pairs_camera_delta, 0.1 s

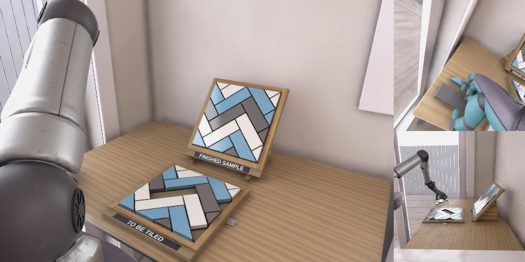R -422 137 921, -12 87 47, 59 -32 74, 30, tips 16 16 107, 16 78 107, 6 43 74, -10 40 66, -22 39 59. Base. Camera 501, 0 -92 -40

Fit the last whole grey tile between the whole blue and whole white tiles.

position x=-1 y=+5 z=+2 rotation rx=+0.0 ry=-0.1 rz=+0.0 grip=+1 thumb thumb_x=+0 thumb_y=+0 thumb_z=+0 index index_x=+0 index_y=+1 index_z=+0 middle middle_x=+0 middle_y=+0 middle_z=+0 ring ring_x=+0 ring_y=+0 ring_z=+0 little little_x=+0 little_y=+0 little_z=+0 | base forward=+0 left=+0 turn_left=+0.0
